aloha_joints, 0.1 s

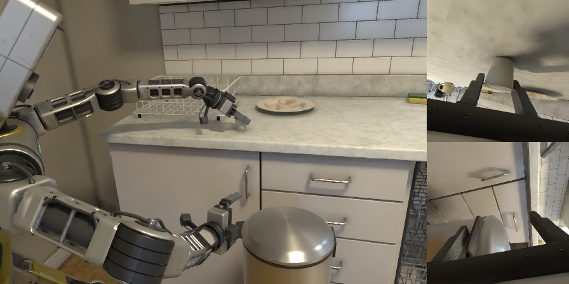R joints 81 59 -120 104 -65 -32 -124, 549 -194 786, 85 50 -17, 15 9 99, 110. L joints 102 5 -117 31 -75 38 -162, 773 97 954, 76 -16 -63, 21 98 -1, 48. Torso joints 279. Camera 129 -885 1322, 43 83 -36, 87 -48 -5
[1.789, 0.081, -2.044, 0.548, -1.313, 0.667, -2.822, 0.44, 1.405, 1.026, -2.102, 1.812, -1.128, -0.563, -2.157, 1.00, 0.279]

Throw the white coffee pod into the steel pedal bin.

[1.864, 0.135, -2.062, 0.667, -1.334, 0.686, -2.753, 0.39, 1.405, 1.026, -2.102, 1.812, -1.129, -0.563, -2.157, 1.00, 0.279]
